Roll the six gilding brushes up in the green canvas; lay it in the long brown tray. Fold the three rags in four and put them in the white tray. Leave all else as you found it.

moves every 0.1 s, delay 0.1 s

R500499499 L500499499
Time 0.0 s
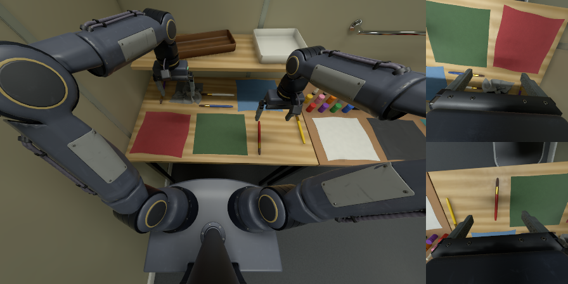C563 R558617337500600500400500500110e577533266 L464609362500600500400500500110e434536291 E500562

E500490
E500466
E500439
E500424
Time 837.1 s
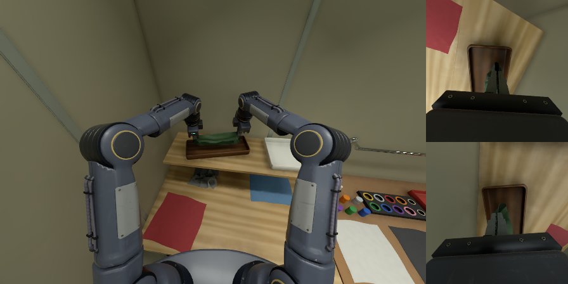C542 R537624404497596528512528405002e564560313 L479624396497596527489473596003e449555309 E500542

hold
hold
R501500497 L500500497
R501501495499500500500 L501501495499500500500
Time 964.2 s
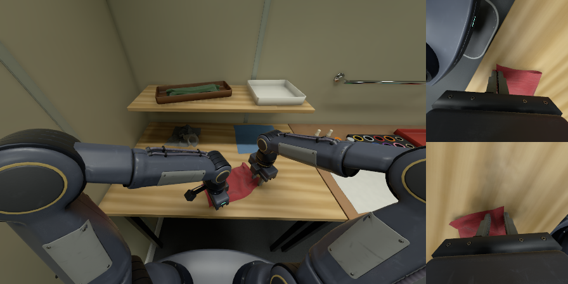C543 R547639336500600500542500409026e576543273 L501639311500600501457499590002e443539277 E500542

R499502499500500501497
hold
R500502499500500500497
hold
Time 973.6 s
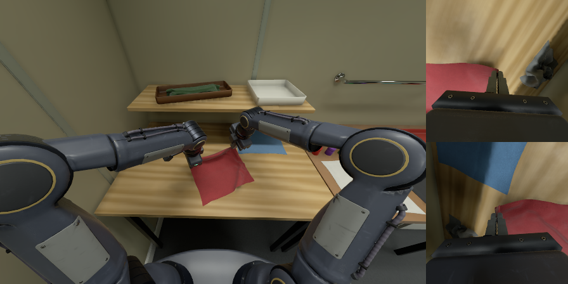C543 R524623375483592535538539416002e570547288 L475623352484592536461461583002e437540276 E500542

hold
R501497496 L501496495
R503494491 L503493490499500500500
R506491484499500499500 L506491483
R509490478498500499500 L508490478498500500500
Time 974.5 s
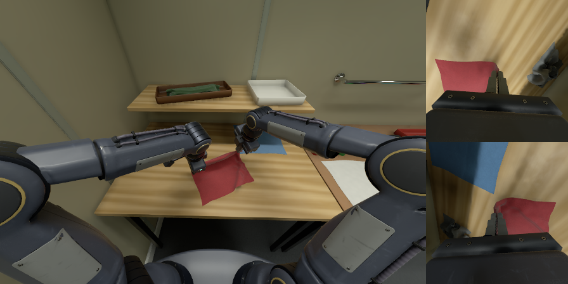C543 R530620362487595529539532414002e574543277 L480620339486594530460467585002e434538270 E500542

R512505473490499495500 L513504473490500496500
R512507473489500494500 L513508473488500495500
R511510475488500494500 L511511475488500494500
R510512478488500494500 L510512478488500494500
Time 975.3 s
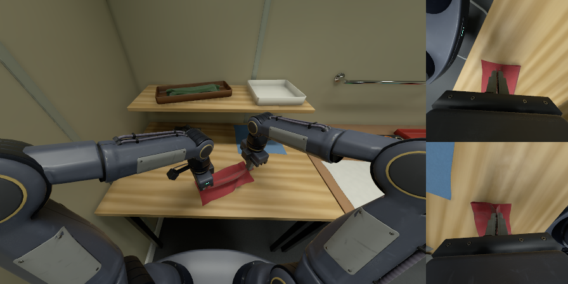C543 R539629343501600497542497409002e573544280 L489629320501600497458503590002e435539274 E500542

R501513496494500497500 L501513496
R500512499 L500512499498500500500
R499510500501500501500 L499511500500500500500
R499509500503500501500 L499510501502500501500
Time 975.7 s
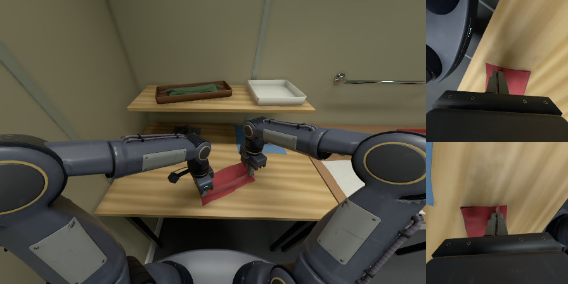C543 R540634342504599490542489410002e572546284 L490634318504599490458510590002e436540277 E500542

R499508501504500502500 L499508501504500502500
R499507501505500502500 L499506501505500502500
R499505501505500502500 L499506500505500502500
R499504501504500502500 L499504500505500502500
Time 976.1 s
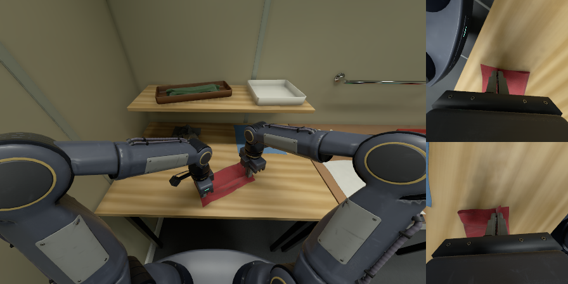C543 R539638342502600496542495409002e573545283 L489638319502600496457505590002e437540277 E500542

R500503500503500501500 L499502501
R500502500502500501500 L499501501502500501500
hold
L500501499
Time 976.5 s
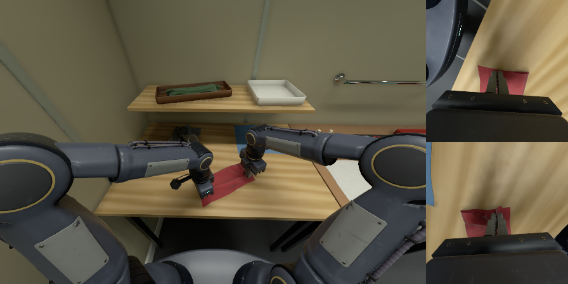C543 R539639343500600500542500409002e573545282 L489639320500600500457500590002e437540277 E500542

R499502499
hold
R500502499500500499530 L500501499500500500530
L500501498
R500502498 L500501497
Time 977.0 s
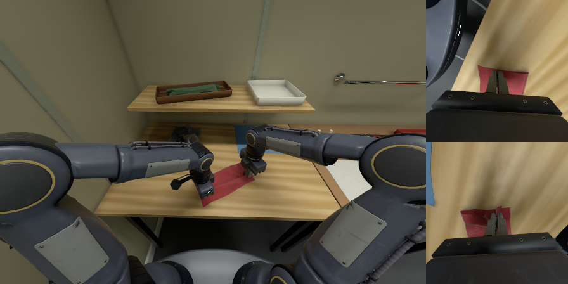C543 R539639343500600500542500409002e573545282 L489639320500600500457500590002e437540277 E500542

R501502497 L501501496
R501502496 L502501495
R501500496 L502501494
R501501497 L502501494
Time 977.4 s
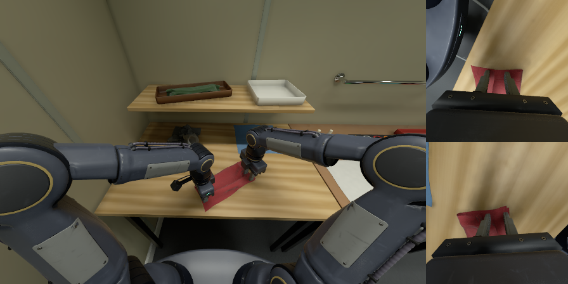C543 R539639342500600500542500409032e574545281 L490639318500600500457500590032e437540276 E500542

hold
hold
hold
R500498498 L500498499
R500495498500500500500 L500495499
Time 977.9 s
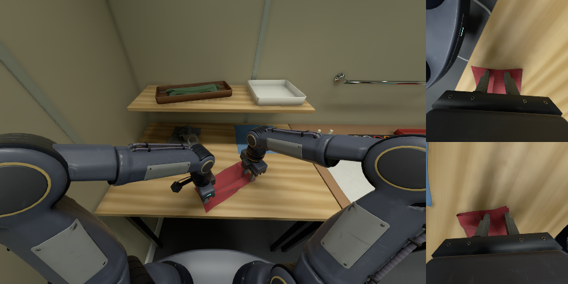C543 R540639342500600500542500409032e574545281 L490639318500600500457500590032e437539276 E500542

R499490499 L501491499
R499486499 L500487499500501500500
R499487499500503500500 L500487501500504500500
R499488498500508501500 L500488502500507500500
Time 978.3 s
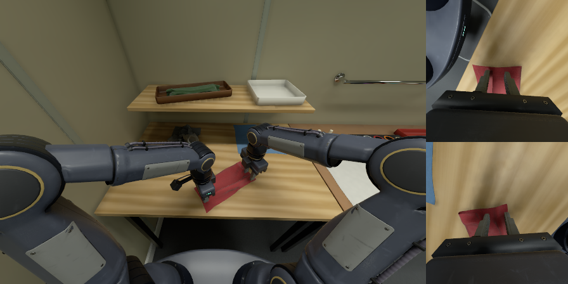C543 R539635341500600500542500409032e574544278 L490635317500600500459500591032e436539274 E500542

R499489497500513501500 L501490505500512499500
R498490496500517501500 L501490507500517499500
R497491495500519500500 L501491510500519499500
R496491494500519500500 L501492513500519499500
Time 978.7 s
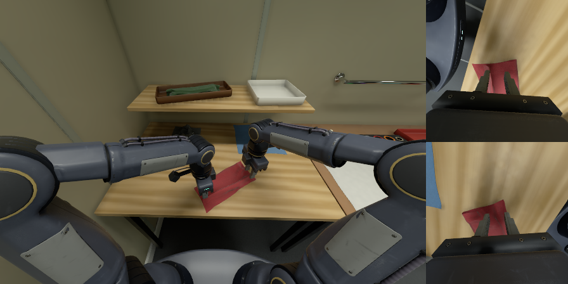C543 R539630340499600500522500402032e573543275 L491630320501600500478500597032e435540275 E500542

R495492492500519501500 L502492515500519499500
R495493492500519501500 L502492516501519500500
R495494491500519501500 L502494516501519499500
R494495491500519501500 L502496516500519499500
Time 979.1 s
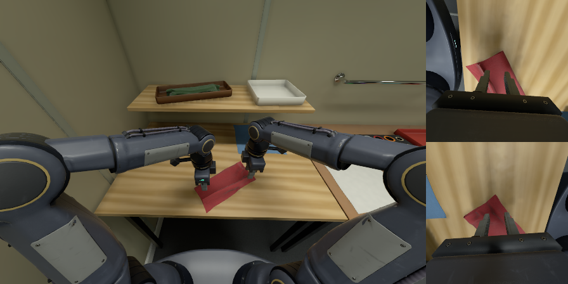C543 R537627337498600501494501400032e573542272 L491627327502600500506500600032e436541279 E500542

R493496491500519501500 L503496516500519499500
R494497492500519501500 L503497515500519499500
R493498492500519501500 L503498513500519499500
R492499492500518501500 L504500513500519499500
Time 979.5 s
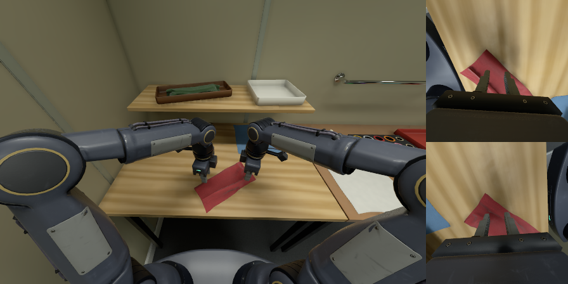C543 R534626334497600502466500406032e573541269 L493626334503600498534501594032e437543284 E500542

R490500491500519501500 L506500513500519499500
R489500491500519500500 L508501512500519500500
R488501491501519500500 L509501511500519500500
R486501491501519501500 L510501511500519499500
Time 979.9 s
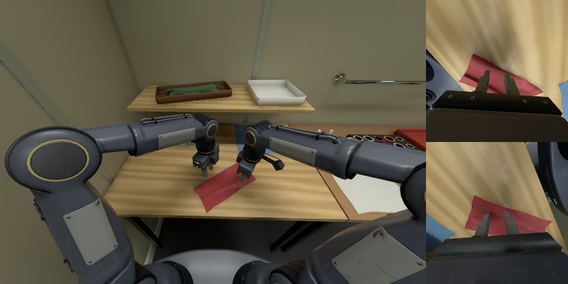C543 R530626331497600503441500419032e572540267 L496626339503600497559501581032e439546291 E500542

R485502491501519501500 L512502511500519499500
R484502491500519501500 L513503511500518499500
R484503491500518501500 L513503511500518499500
R485503491501516501500 L511503510500516499500
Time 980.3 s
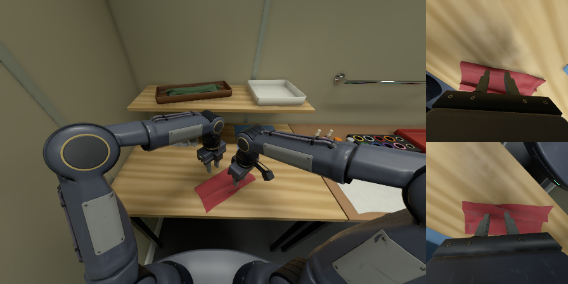C543 R523627327496600505421500439032e570540267 L501627345504600495579500561032e443549298 E500542

R487503492501513500500 L510503508500513500500
R489503494500511500500 L509503505500511500500
R492503496500508500500 L506502503500508500500
R495501497500505501500 L503501502500504499500
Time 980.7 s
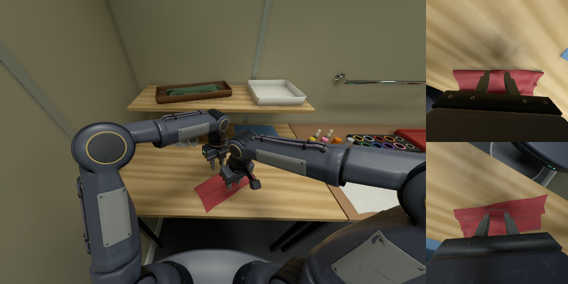C543 R518629325497600506410500455032e569539268 L505629348503600494589500545032e446552302 E500542

R497500497
L501500500500501500500
hold
R500499500 L500499499
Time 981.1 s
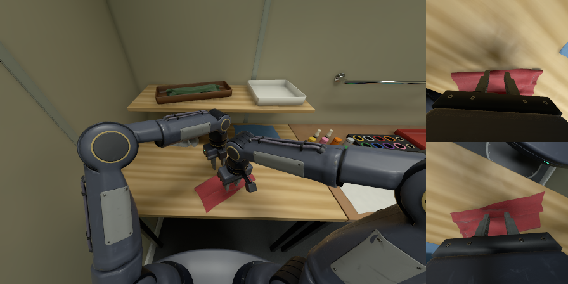C543 R517629324497600506409500458032e569539268 L506629348503600494591500542032e446553303 E500542

R500499500500499500535 L499498498500499500496
R502498501500497499500 L497498496500496500500
R505497502500494499500 L495497494500493500500
R508496504500489500500 L492496490501489500500
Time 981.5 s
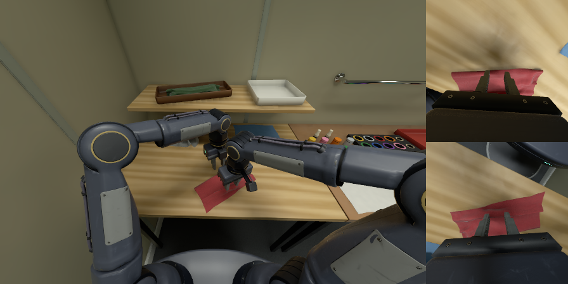C543 R518629324497600506411500455032e569539268 L505629348503600494589500545028e445552301 E500542

R510495506500485500500 L489495487501485501500
R511495508500482499500 L487494484500482501500
R511495508500482499500 L488495485500482500500
R511496507499482499500 L488496485501482500500
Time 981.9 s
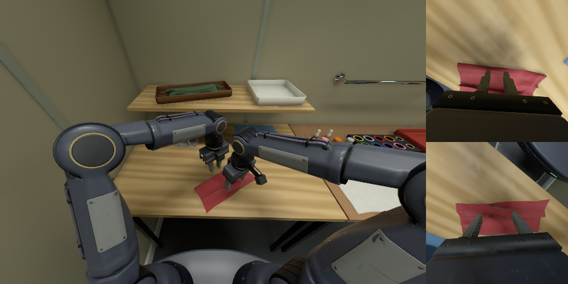C543 R522627328496600505423500436067e571540268 L501627342504600495576500565028e441547294 E500542

R511496508499482499500 L489496484501481501500
R510497508500482499500 L490496484500481501500
R509498507500482500500 L491497486500482501500
R509498508500482500500 L492498486500482501500
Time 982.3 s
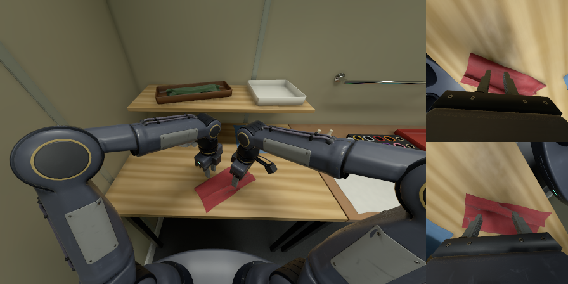C543 R527626331496600503443500418067e572540269 L496626336504600497556500583028e438544287 E500542

R509498508500482499500 L493498485500481501500
R508498507500482499500 L494499486501481501500
R507499507500481499500 L496499486501481500500
R507500508500481499500 L497500486500482500500
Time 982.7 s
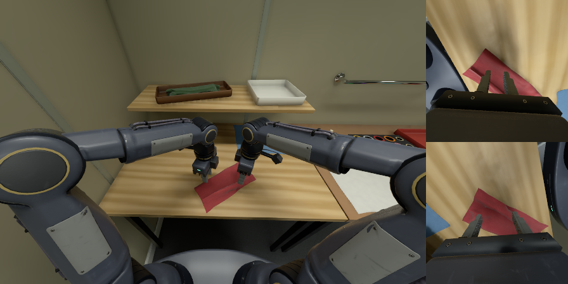C543 R531625335496600501468500405067e572541271 L493625330503600499530500595028e436541281 E500542

R506501509500481499500 L497501485500482501500
R506502509500482499500 L498502484500481501500
R506502509500482499500 L498502485500481501500
R506503509500482499500 L498503485499482501500
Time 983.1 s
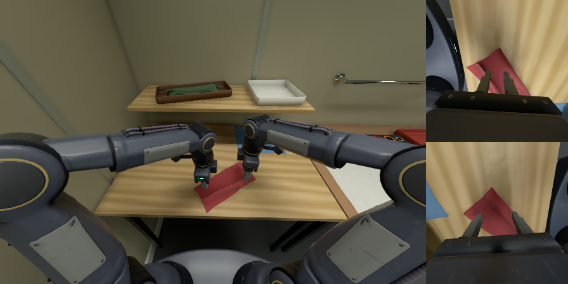C543 R533626339498600500495500400067e572542275 L492626324503600500502500600028e435540276 E500542

R505504509501482499500 L498503485499482501500
R505504509501482499500 L498504486500481501500
R505505508500481499500e498502508 L498505487500481501500
R504506506500481499500 L498505489500481500500
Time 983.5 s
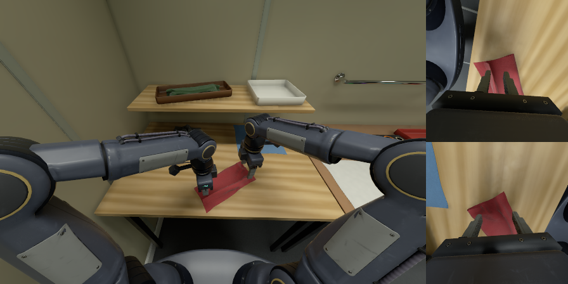C543 R536628343499600500522500403067e572543279 L491628318501600500475500597028e434539273 E500542

R502506505501482500500 L499506492500482500500
R502507503500484500500 L499507494500483501500
R502508502500488499500 L499508496500486501500
R501510501500493499500 L499511497500492500500
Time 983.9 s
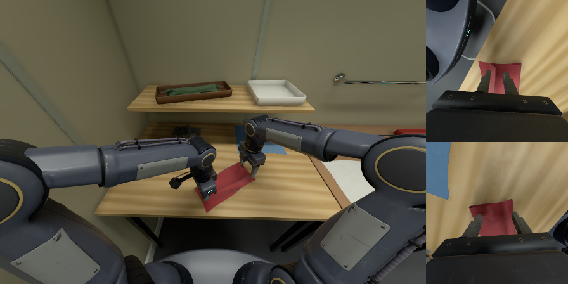C543 R537631345500600499546500411067e573545281 L491631316500600500450500587028e435539272 E500542

R500513499 L499513498
R501513499 L499513499500500500500
R501511499 L499511499
R500508499 L500509499
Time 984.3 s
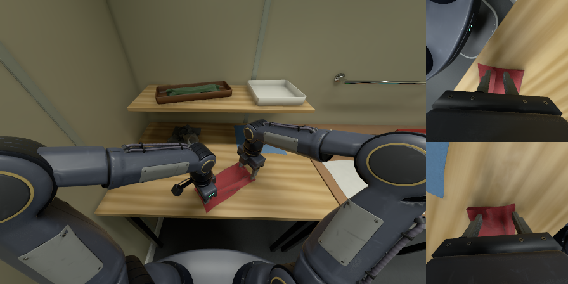C543 R538637345500600499550499413067e572546284 L491636315500600500447500585028e436539274 E500542

R499507499 L500507499
R500505499 L500505500
R500503499 L500503500
R500503499 L500503499
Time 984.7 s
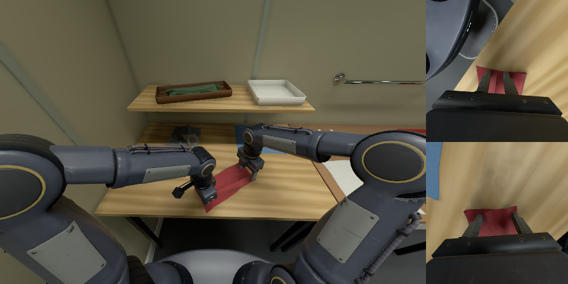C543 R537639345500600500550500413067e572546284 L491639315500600500447500585028e437539275 E500542

R500503499
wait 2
R499503501500500500518 L499503501500500500530
R498502503 L498503502
R497502504 L497502503
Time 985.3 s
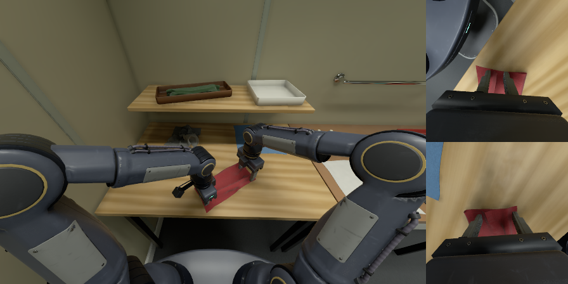C543 R537639346500600500550500413067e572546285 L491639316501600500447500585028e437539276 E500542

R497502503 L497502503
hold
hold
hold
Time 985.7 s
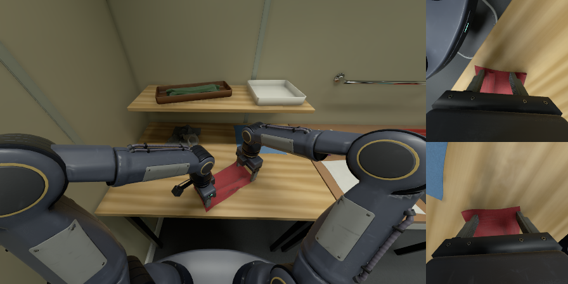C543 R537639347500600500550500413085e572546286 L490639316500600500447500585057e437539276 E500542

hold
R499500499 L499500499
R500497499 L499496499
R500492499 L500491500
R500488499 L500488499
R499491499 L500491499
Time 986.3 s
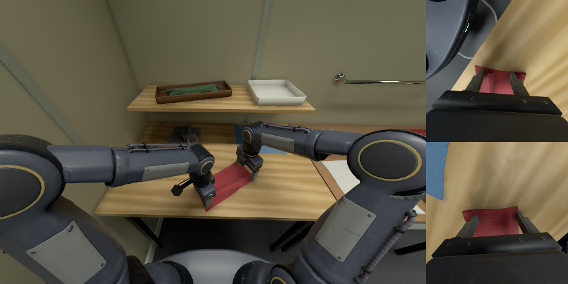C543 R537637347500600500549500413085e572546285 L490637316500600500447500585058e436539274 E500542

hold
R500499500
hold
hold
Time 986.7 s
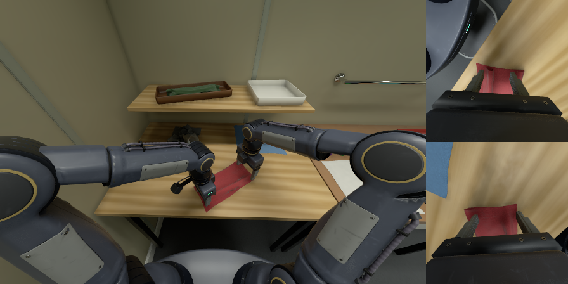C543 R537635347500600500550500413085e572546284 L490635316500600500447500585058e436539274 E500542

hold
L500501499
hold
hold
hold
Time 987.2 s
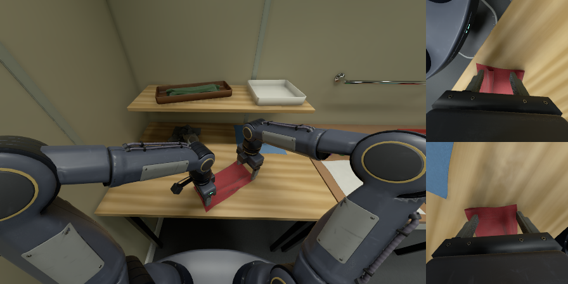C543 R537636347500600500550500413085e572546284 L490636316500600500447500585058e436539274 E500542

R500495499500501500460 L500495500500501500478
R500490499500503500460 L501491500500504500500
R499489498500509501460 L501489502500510500500
R499491496500514501500 L501490504500515499500
R499491493500517501500 L501491508501517499500
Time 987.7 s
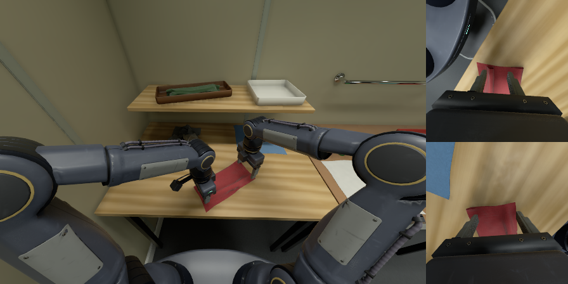C543 R537632347499600500541500409077e572545282 L490632317500600500456500590036e435539273 E500542

R499491491500518501466 L501492510501518499500
R498492490500518500500 L501492513500519499500
R497493489500517500500 L501493514500518500500
R497493487500518501500 L502494516500518500500
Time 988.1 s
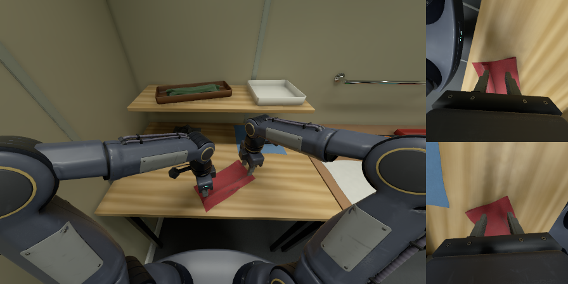C543 R536629343499600500516500401045e572543278 L491629322502600500481501598036e435540276 E500542

R498493486500518501500 L503494517500518499500
R497494487500518501500 L502495517501518499500e505502509
R497496487499518501500 L502496517501518499500
R496498488500517501500 L503497515500518499500
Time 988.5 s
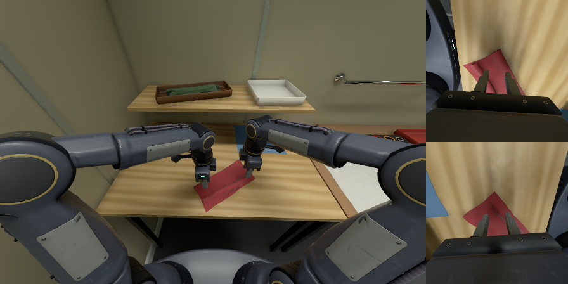C543 R535626338497600501490500401036e572541273 L492627330502600500508500600036e437541280 E500542

R496498489500517501500 L503498514500518499500
R495499489500517501500 L504499512500517499500
R493499489500518500500 L506500512500518499500
R491500489500518500500 L508500512500518499500
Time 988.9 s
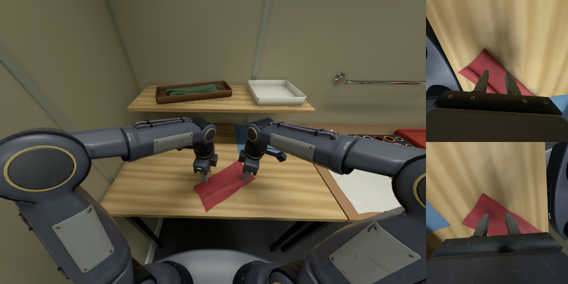C543 R533626333496600502464500407036e572540269 L494626336504600498534501594036e438543286 E500542

R490501489500517501500 L509500512500518499500
R489501489501517501500 L510501511500518500500
R487501489501518501500 L512502511500518500500
R486502489500518501500 L513502511500517499500
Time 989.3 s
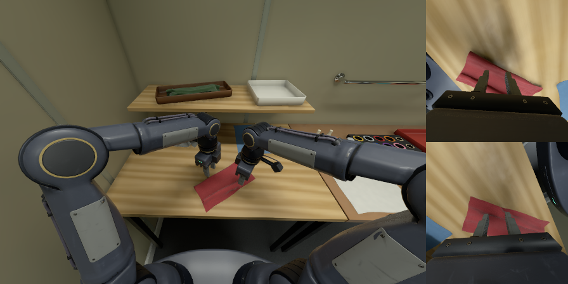C543 R528627329496600503441500419036e572540267 L498627341504600497558501581036e441547293 E500542

R485502489500517501500 L514503511500517499500
R484503489501516500500 L514503510500517499500
R485503490501515500500 L514503509500515499500
R487503492500513501500 L512503508500513499500
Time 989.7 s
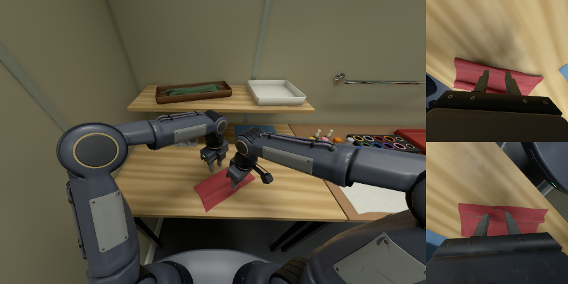C543 R522628325496600505423501436036e570539266 L504628346504600495577500564036e445550299 E500542

R490503494500510501500 L510503506500511500500
R493502495500507500500 L507502504500507500500
R495501496500505500500 L504501501500504500500
L501500500500502499500
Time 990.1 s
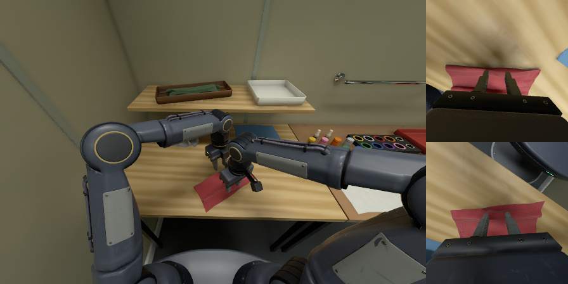C543 R518629323497600506415500447036e569539267 L508629348503600494585500553036e448553302 E500542

hold
L500499500500500500500
hold
hold
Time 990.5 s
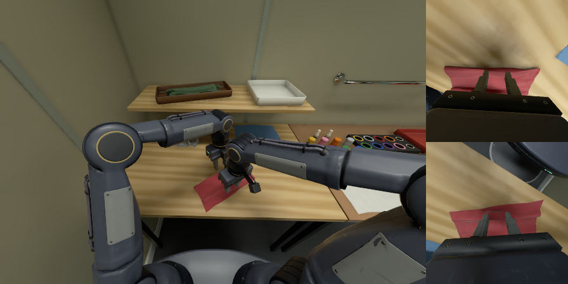C543 R518629322496600506414500449036e569539267 L508629349504600494586500552036e448553303 E500542

R500502500500499500504 L499502496500500500504
R500505501 L498505494500499500500
R501509502500498500500 L497508492499498499500
R501512502500497500500 L497510491498498499500
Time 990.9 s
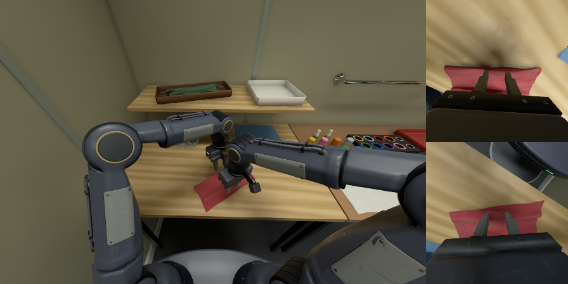C543 R518631323496600505415500448039e569539268 L508631347504600494585500553037e447553303 E500542

R501512502500497500500 L498510493498498499500
R500510501501498500500 L499510495499498499500
R500509500 L499510497
R500509499500499500500 L499509498
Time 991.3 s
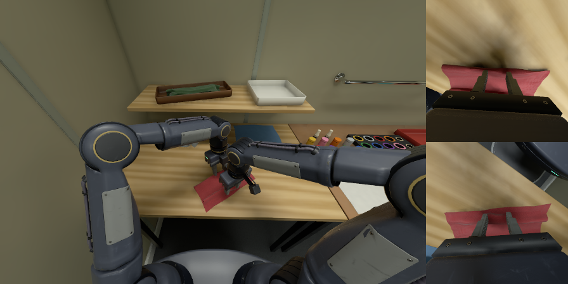C543 R518636324496600506417500445040e568540271 L507636345505599491584500555040e446553303 E500542

R500507499 L500508499
R500508499 L500508499
R500509498499500500497 L500505499
R500505499500500501490 L500503499
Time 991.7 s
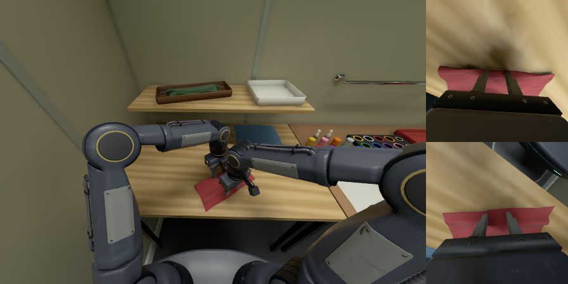C543 R518639324497600506417500444040e567540273 L507639345505599492584500555040e446554304 E500542

R500503499500500501490 L500503499
R500503499500501500490
R500503498500501500509
hold
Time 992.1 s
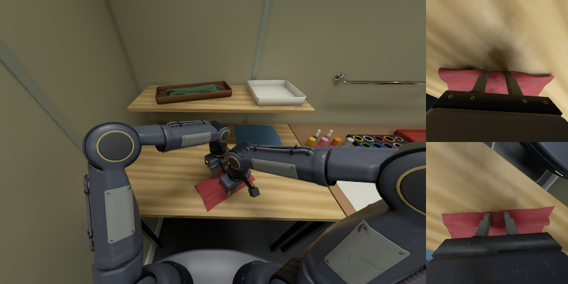C543 R518639324496600506417500444030e567540272 L507639345505600492584500555040e446554304 E500542

hold
hold
hold
R500503499
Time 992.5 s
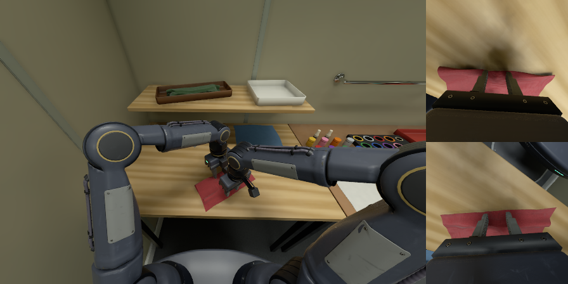C543 R518639324496600506417500445039e567540272 L507639345505600492584500555040e446554304 E500542

hold
hold
R500503499499500500497 L500504499499500500497
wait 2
L500504499500500500500
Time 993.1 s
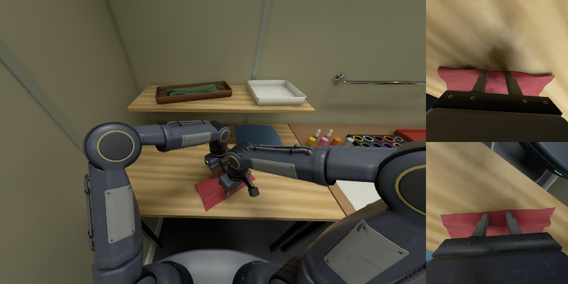C543 R518639324496600505417500445039e567540273 L507639345506599491583500555039e446554304 E500542

R500503499500500500497 L500504498500500500497
hold
R500503498500499500497 L500504499500501500497
hold
